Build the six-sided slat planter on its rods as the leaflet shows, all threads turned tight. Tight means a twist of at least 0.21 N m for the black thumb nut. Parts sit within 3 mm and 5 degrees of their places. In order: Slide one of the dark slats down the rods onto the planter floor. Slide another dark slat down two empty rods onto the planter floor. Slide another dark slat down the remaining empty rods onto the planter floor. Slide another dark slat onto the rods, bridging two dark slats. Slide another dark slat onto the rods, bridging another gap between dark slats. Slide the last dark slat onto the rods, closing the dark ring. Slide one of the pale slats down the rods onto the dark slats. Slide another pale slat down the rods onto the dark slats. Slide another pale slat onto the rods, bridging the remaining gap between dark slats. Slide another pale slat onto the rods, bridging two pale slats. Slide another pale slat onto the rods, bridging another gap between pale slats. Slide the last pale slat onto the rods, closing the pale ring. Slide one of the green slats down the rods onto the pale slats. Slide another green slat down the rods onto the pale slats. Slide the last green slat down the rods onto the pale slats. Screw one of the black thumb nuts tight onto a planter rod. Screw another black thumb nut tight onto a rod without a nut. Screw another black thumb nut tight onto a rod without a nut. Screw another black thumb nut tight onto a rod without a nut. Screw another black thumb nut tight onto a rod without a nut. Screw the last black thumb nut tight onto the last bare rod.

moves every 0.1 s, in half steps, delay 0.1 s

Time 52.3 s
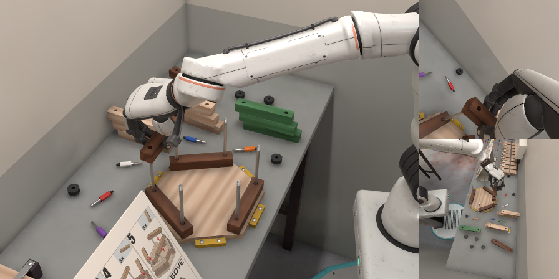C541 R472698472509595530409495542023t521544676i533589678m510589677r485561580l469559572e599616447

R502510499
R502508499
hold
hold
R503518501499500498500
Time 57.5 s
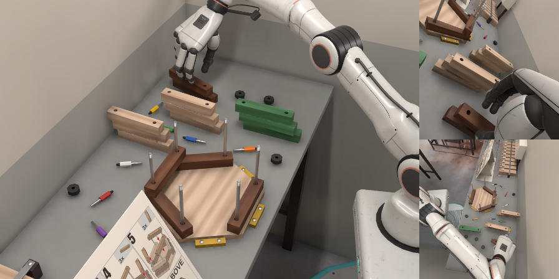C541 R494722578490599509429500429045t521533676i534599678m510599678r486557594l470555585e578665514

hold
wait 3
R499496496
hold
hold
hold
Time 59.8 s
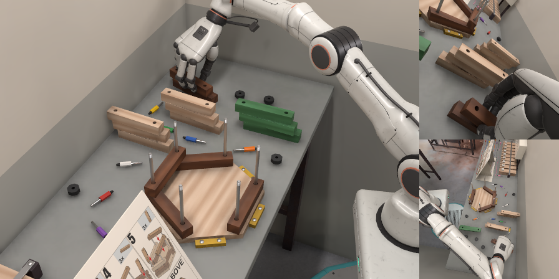C541 R493730578490599509429500429024t522544676i534588678m509588678r486557589l470556581e577666514

R505448466501496502500r500501496
R509444437500490500500r500501496l500501497
R513436408500486500500
R513434391500482500500r500501496l500501497
R515436384500478500500
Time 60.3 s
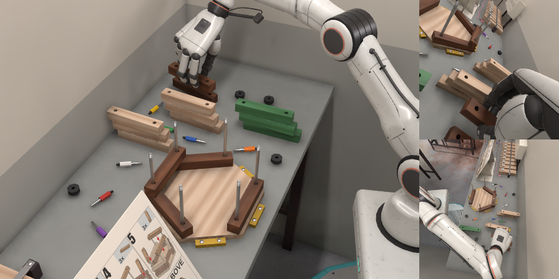C541 R495717563489599509435499424024t522544676i534588678m509588678r486558584l469558576e581650505

R516440381498478501500r500501497l500501497
R515444379497478499500
R516446381497478499500r499502498l500501499
R515448377496478499500
R517450379496478499500
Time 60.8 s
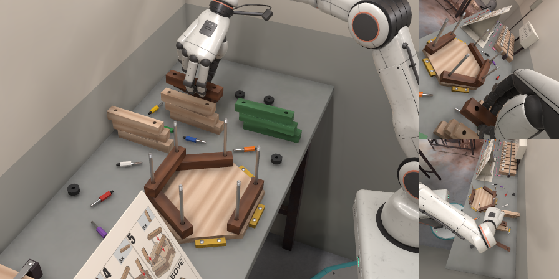C541 R499702531486599507451499413024t522544676i534588678m509588678r486560580l469559572e588629485

R515452379496476499500
R515454377497476499500
R515456373496476499500
R517458372496478499500
R516462375495478498500
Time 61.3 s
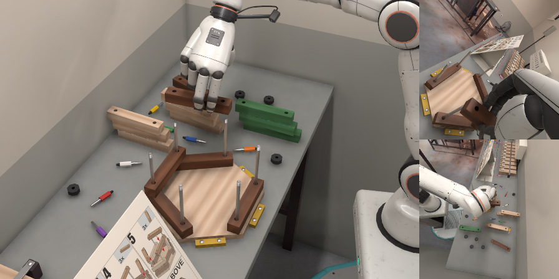C541 R502690499484599503471498404024t522544676i534588678m509588678r486560580l469559572e597619468

R515466373496476499500
R516472375497474499500
R517476372496474499500
R515486373496474499500
R515498373496474499500
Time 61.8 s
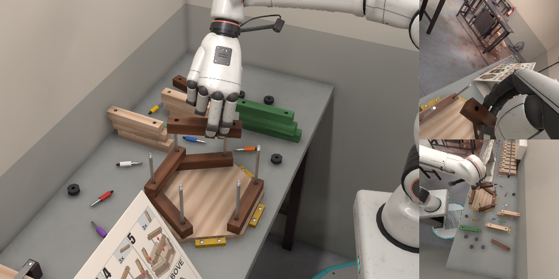C541 R506683465484599499493497400024t522544676i534588678m509588678r486560580l469559572e606615456

R514520386496476499500
R512542406496480499500
R507548442496488499500
R503542473
R502524495
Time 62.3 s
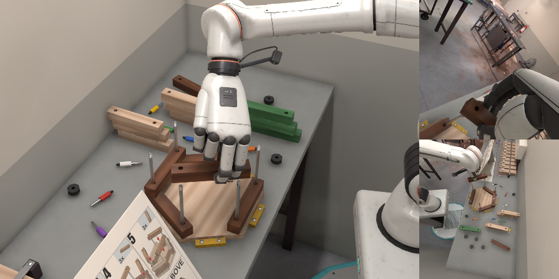C541 R509692441485599495509496400024t522544676i534588678m509588678r486560580l469559572e609614451

R502508499
hold
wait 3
R501498502
R501498504
hold
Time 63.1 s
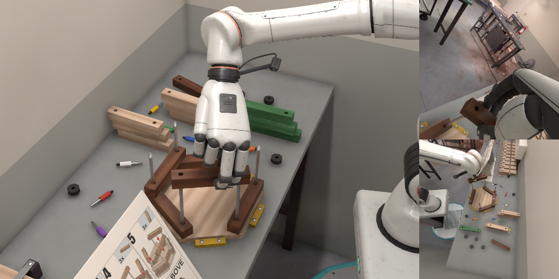C541 R509694440485599494509495401024t522544676i534588678m509588678r486560580l469559572e608614451

hold
hold
R503500501
R501504504499500503500
R501506504
R501508502
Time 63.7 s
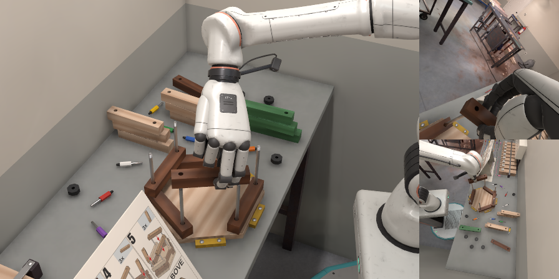C541 R509695441484598493509495401024t522544676i534588678m509588678r486560580l469559572e608614451

R502508499t503537486i497481493r500501499
R503510501
R503510501
R503510501
R503510501
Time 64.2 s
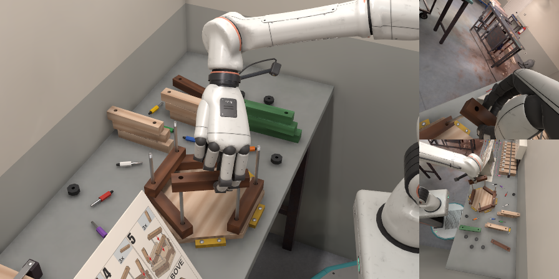C541 R509697441484598493509495401023t522543676i534588678m509588678r486561579l469559572e608614452

R503510501
R503510501
R503508501
hold
hold
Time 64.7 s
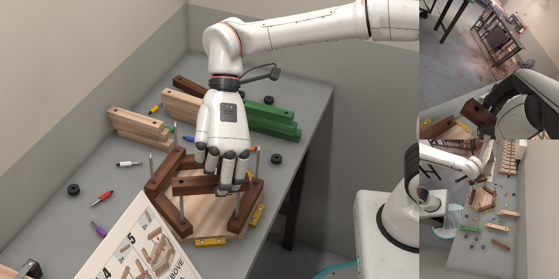C541 R509700441484598493509495401023t521543676i534588678m509588678r486561579l469559572e608614452

hold
R500518500502500499500
R500538500504500499500
R502558499506500498500
R502568499508500497500
R499572498
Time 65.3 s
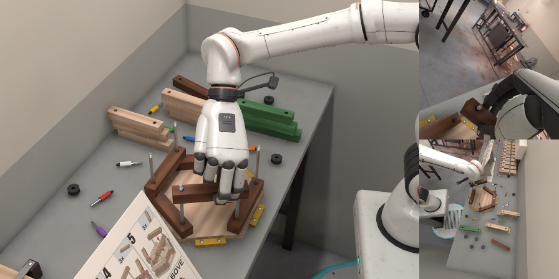C541 R509708441485599496509497400023t521543676i534588678m509588678r486561579l469559572e605615452

R500570500
R502560499
R502544499
R503524501
hold
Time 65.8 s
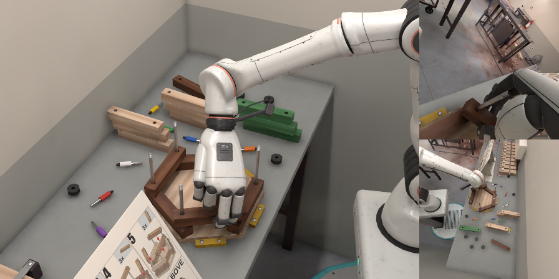C541 R509726441487599498509499400023t521543676i534588678m509588678r486561579l469559572e599617453

hold
hold
R502500499t501519494i498491497m500490496
Rt499500500i500499500m500499500
Rt500499500i500501500m500501500
R503498501t500499500i500502500m500502500
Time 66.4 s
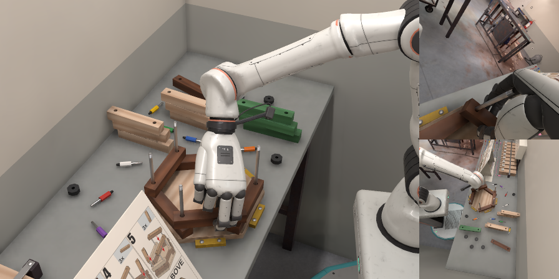C541 R509726441486599498509499400026t521541677i534589678m509589678r486561579l469559572e599617453

R503496501t500499500i500502500m500502500
R501490502t500498500i500503500m500503500
R501476502t500492500i500508500m500508500r500498505l501498503
R501456502i500508500m500508500l500498504
R500422506500502500500t500495500r500496506l501497508
R500394517500506500500r500499507l500499505
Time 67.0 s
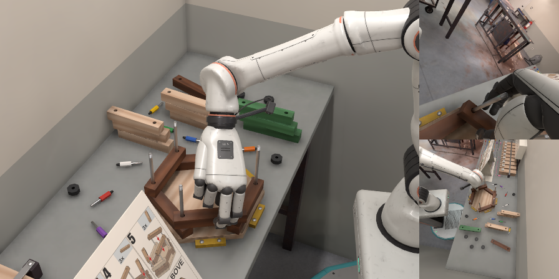C541 R509721441486599498509499400042t521534677i534597678m509598678r486559583l469558575e601616453

R499388543500520500500
R495396574500532500500r500500506l501500502
R492420605499540498500r500500503l501500502
R489448621501544497500r500500503l501500502
R488472630502544499500r500500502l500500502
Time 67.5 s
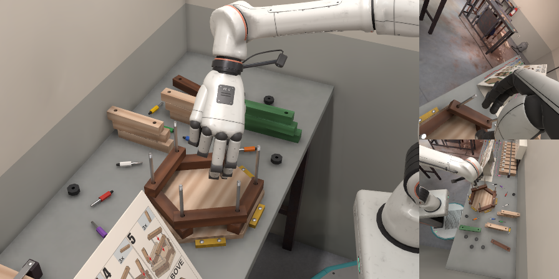C541 R508695456485599500488499401045t521533677i534599678m509600678r486557592l469556581e610614453

R488486636502544499500
R490500636502540499500l501499502
R487508639504536499500
R488516635504532501500
R488524636504530501500
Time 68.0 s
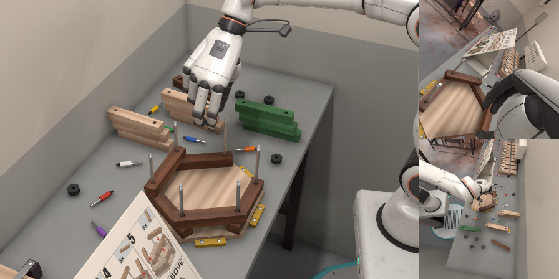C541 R504692491488599505452499412045t521533677i534599678m509600678r486557594l470555584e606616460

R489528632503526501500
R489532632503520501500
R491538631503514501500
R489544632504508501500
R488548630
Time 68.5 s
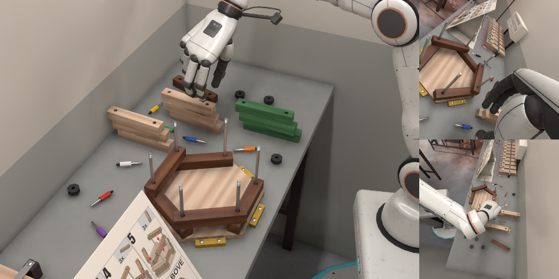C541 R501699528490599507434499425045t521533677i534599678m509600678r486557594l470555584e595623477

R489552627
R491556620
R491562616
R491566603
R493568590
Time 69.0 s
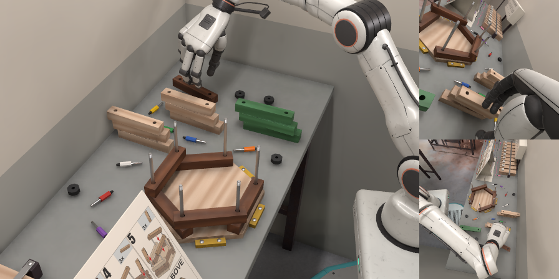C541 R498713561490599508434499425045t521533677i534599678m509600678r486557594l470555584e583644501

R494562566
R497554539
R498536518
hold
hold
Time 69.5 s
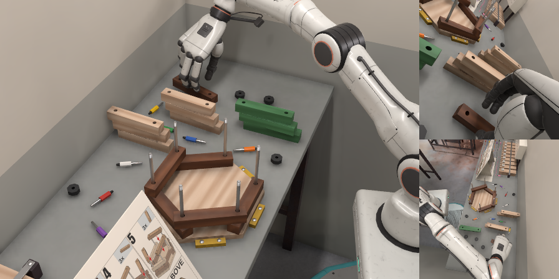C541 R497728577490599508433500425045t521533677i534599678m509600678r486557594l470555584e579663514

hold
hold
hold
hold
R501498496
hold
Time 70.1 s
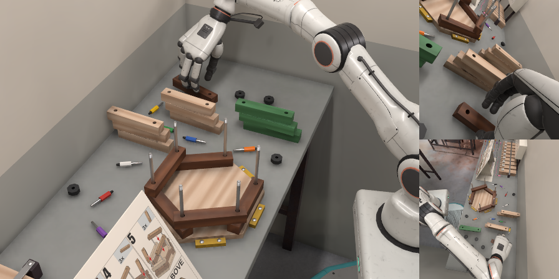C541 R496728577490599509433500425045t521533677i534599678m509600678r486557594l470555584e579663514

R501496496
hold
hold
R502518499t501504500i500497500m500496500
R502536499t501505500i500496500m500495500
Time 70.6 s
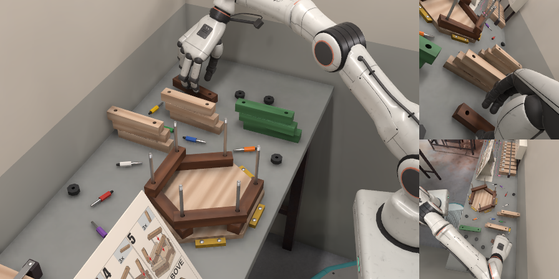C541 R496729577490599509433500425045t521533677i534599678m509599678r486557594l470555584e579662513

R504540499t500505500i500496500m500495500
R503528497t500504500i500496500m500495500
R501516497t500504500i500496500m500495500
R501508497t500504500i500496500m500495500
R501502497t500504500i500495500m500494500
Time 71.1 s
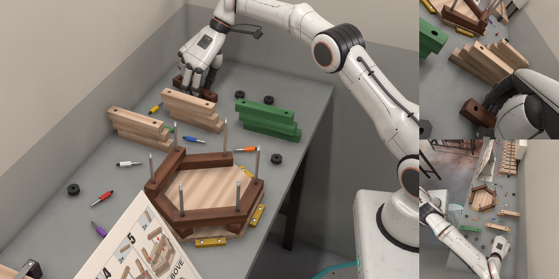C541 R496737577490599509433500425030t522540677i534592678m509591678r486557594l470555584e578663514

Rt500501500i500496500m500499500
Rt500499500i500495500
Rt500509498i499498499m500495498r500500499
Rt502524493i498492497m499488495r500500496l500501497
Rt504538486i497485494m499482492l501500496
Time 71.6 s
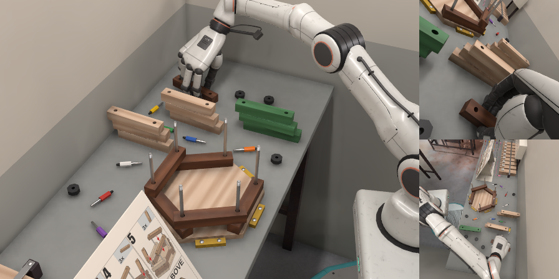C541 R496737577490599509433500425026t521541677i534589678m509589678r486557594l470555584e578663514

R501494497t504539485i497482494m499481491r500500496l501501496
R501476497r500500496l501501496
R504454492r500500496
R510428469501502502500r500501496l500501497
R517414443500504500500r500501496l500501497
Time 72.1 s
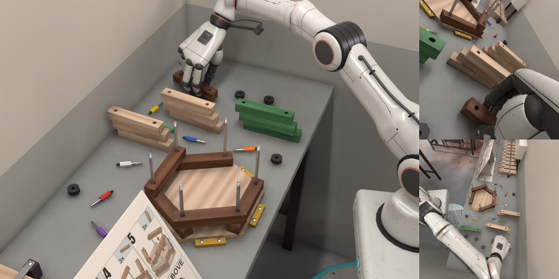C541 R497731575490599509433500426023t522544676i533589678m509589678r486557587l470557578e579662513

R523414423500504500500
R527424416498506501500m499480491r499501496l500501497
R529432406498506501500
R532434395498506501500
R532438390498506501500r500502498l500501498
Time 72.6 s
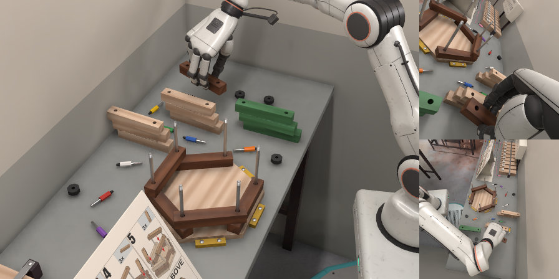C541 R503711554489599510430499429023t522544676i533589678m510589678r486558581l469559574e589635495

R536438383498506501500
R536442383498506501500
R535446381498508501500m498480491r499502499
R536450376496508501500
R537454374496508501500
